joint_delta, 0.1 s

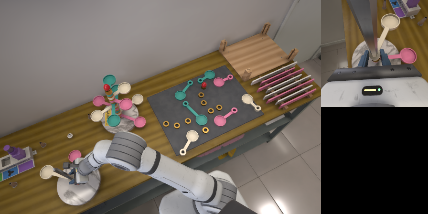R joints -48 45 107 118 25 36, 436 540 112, 13 70 -70, 98 -18 0, 33. Torso joints 611. Base. Camera 33 199 1193, 46 -17 -87, -42 -91 -5

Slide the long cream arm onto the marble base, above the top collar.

R500533494548514447495
